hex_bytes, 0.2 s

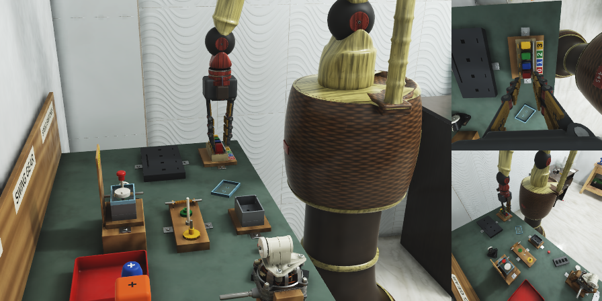R -20 518 1355, -1 100 0, 98 1 20, 30. Camera 605, 0 38 92, 100 0 0

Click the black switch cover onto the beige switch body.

74F8086927F58057B97C6
